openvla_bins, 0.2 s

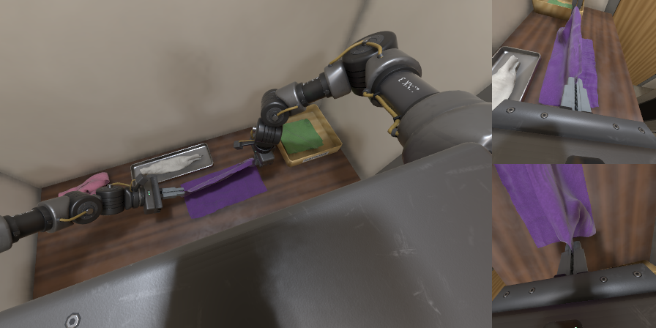R 43 -12 824, -11 41 91, -33 -87 35, 2. L -231 98 758, 82 -4 58, 33 85 -41, 2. Base. Camera 820, 0 -46 -89

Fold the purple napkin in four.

132 139 132 133 127 129 7 132 140 132 132 126 129 7 128 128 128
